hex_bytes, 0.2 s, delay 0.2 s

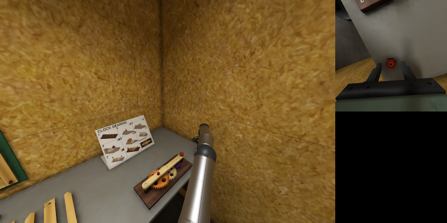R 281 639 761, 0 100 0, -48 0 87, 54. Base. Camera 671, 0 34 94, 100 0 0

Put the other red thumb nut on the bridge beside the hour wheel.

8027FF839800800800817800800800
